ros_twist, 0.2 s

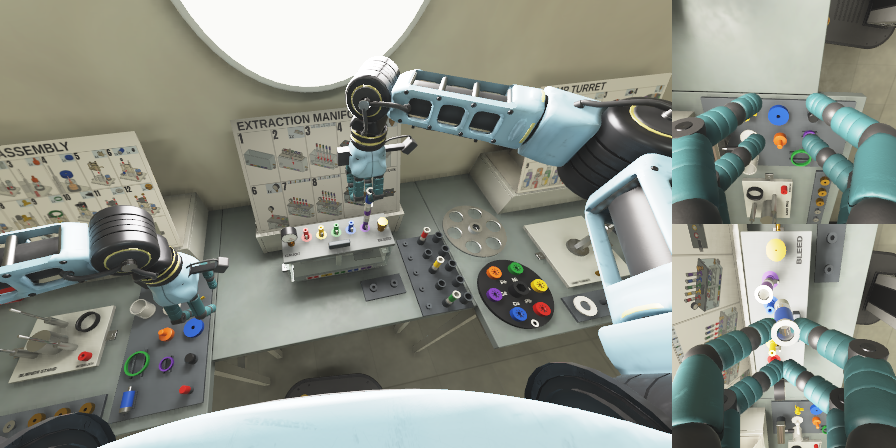R 485 -93 306, -1 -1 -100, -99 -10 1, 8, tips 19 -11 129, 19 13 130, -19 4 128, -19 -6 128. L 317 244 220, 0 0 -100, -99 -12 0, 32, tips 19 24 131, 19 -24 131, -19 -24 131, -19 23 131. Base. Head -5 55. Camera 126 -5 718, 57 -5 -82, -9 -100 0

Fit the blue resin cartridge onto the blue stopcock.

right_twist: {linear: {x: 0.034, y: 0.073, z: -0.103}, angular: {x: 0.00, y: 0.00, z: 0.00}}
right_gripper: {position: 0.000}
right_thumb: {thumb_x: 0.000, thumb_y: 0.000, thumb_z: 0.000}
right_index: {index_x: 0.000, index_y: 0.000, index_z: 0.000}
right_middle: {middle_x: 0.000, middle_y: 0.000, middle_z: 0.000}
right_ring: {ring_x: 0.000, ring_y: 0.000, ring_z: 0.000}
left_twist: {linear: {x: 0.000, y: 0.000, z: 0.000}, angular: {x: 0.00, y: 0.00, z: 0.00}}
left_gripper: {position: 0.032}
left_thumb: {thumb_x: 0.000, thumb_y: 0.000, thumb_z: 0.000}
left_index: {index_x: 0.000, index_y: 0.000, index_z: 0.000}
left_middle: {middle_x: 0.000, middle_y: 0.000, middle_z: 0.000}
left_ring: {ring_x: 0.000, ring_y: 0.000, ring_z: 0.000}
cmd_vel: {linear: {x: 0.000, y: 0.000}, angular: {z: 0.00}}
head: {pan: 0.00, tilt: 0.00}
